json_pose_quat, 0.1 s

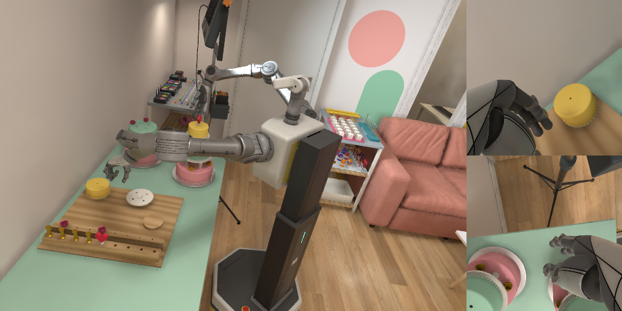R 734 25 342, 8 91 -41, -4 -41 -91, 45, tips 26 88 116, 35 145 115, 6 155 121, -23 146 116. L 502 602 168, 4 2 -100, -81 -59 -5, 38, tips 14 -24 134, 25 -78 135, 7 -78 135, -11 -43 71. Base. Camera -584 1141 1027, 55 -67 -50, -71 -69 15
{"right": {"position": [0.734, 0.025, 0.342], "rotation": [0.543, -0.839, 0.037, -0.024], "gripper": 0.045, "thumb": [0.026, 0.088, 0.116], "index": [0.035, 0.145, 0.115], "middle": [0.006, 0.155, 0.121], "ring": [-0.023, 0.146, 0.116]}, "left": {"position": [0.502, 0.602, 0.168], "rotation": [0.020, -0.891, 0.453, -0.013], "gripper": 0.038, "thumb": [0.014, -0.024, 0.134], "index": [0.025, -0.078, 0.135], "middle": [0.007, -0.078, 0.135], "ring": [-0.011, -0.043, 0.071]}, "base": [0.000, 0.000, 0.000]}

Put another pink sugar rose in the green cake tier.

{"right": {"thumb": [0.026, 0.089, 0.116]}, "left": {"position": [0.464, 0.642, 0.154], "rotation": [0.018, -0.901, 0.433, -0.010], "gripper": 0.037, "index": [0.025, -0.077, 0.135], "ring": [-0.011, -0.044, 0.071]}}
